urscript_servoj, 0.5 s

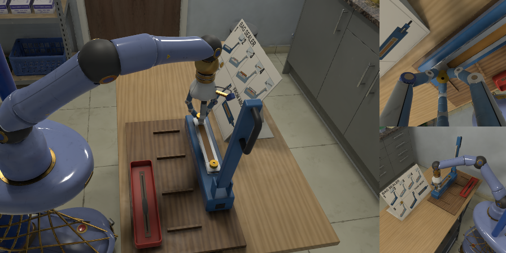R joints -4 48 50 74 -36 74 -172, 526 290 115, -1 0 -100, -70 -71 1, 20, tips 0 -18 145, 15 9 146, -15 9 146. Torso joints 457. Base. Camera 619 -518 818, -11 72 -68, 97 21 7
servoj([-0.0678, 0.8302, 0.8696, 1.2952, -0.6225, 1.2983, -2.9939])
rq_move(220)
set_thumb([0.000, -0.018, 0.145])
set_index([0.015, 0.009, 0.146])
set_middle([-0.015, 0.009, 0.146])
set_torso([0.457])
set_base([0.000, 0.000, 0.0000])

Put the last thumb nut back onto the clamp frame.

servoj([-0.0688, 0.8348, 0.8670, 1.2995, -0.6252, 1.2899, -2.9915])
rq_move(246)
set_thumb([0.000, -0.005, 0.139])
set_index([-0.004, 0.000, 0.135])
set_middle([0.003, -0.002, 0.135])
